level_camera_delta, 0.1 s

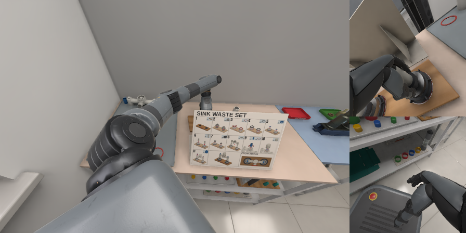R 152 986 -51, -52 85 9, 78 43 46, 96, tips 17 -13 122, 29 106 123, 6 107 125, -18 107 121. L 186 563 549, 2 100 0, -8 0 100, 44, tips 17 -16 124, 26 -76 124, 6 -76 125, -13 -42 57. Base. Head 54 46. Camera 1464, 0 72 70, 100 0 0

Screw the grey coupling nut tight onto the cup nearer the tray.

R500500500t500500500i500500500m500500500r500500500 L498500500501491502502t500501500i500499500m500499500r500501501 B500500500 E499500
